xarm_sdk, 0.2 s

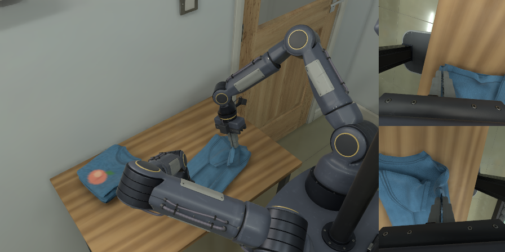R 447 -158 112, -30 0 -95, -95 -3 30, 3. L 396 149 52, -30 -1 -95, 95 3 -30, 2. Base. Camera -76 630 1105, 50 -52 -69, -73 -68 -2
right.set_servo_cartesian([447.3, -158.0, 111.9, 162.3, 0.4, -88.3])
right.set_gripper_position(26)
left.set_servo_cartesian([396.1, 148.8, 51.8, -162.7, -0.2, 91.9])
left.set_gripper_position(19)
base.move(0.0, 0.0, 0.0)

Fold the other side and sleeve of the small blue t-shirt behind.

right.set_servo_cartesian([461.5, -156.3, 99.8, 159.8, 0.3, -87.8])
right.set_gripper_position(28)
left.set_servo_cartesian([401.1, 149.7, 47.7, -159.8, -0.6, 91.8])
left.set_gripper_position(25)
base.move(0.0, -0.1, 0.0)
